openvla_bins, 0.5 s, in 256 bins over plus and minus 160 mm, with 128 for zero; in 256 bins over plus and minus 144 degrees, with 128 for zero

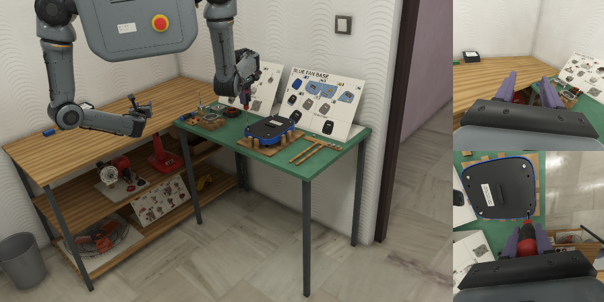R 91 -241 1768, 11 85 51, -65 45 -61, 30. L -390 -217 1756, -6 -45 89, 99 -13 0, 50. Base. Camera 933, -11 -86 -51

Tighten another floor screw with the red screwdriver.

128 128 128 122 82 101 1 128 128 128 128 128 128 135 128 128 128
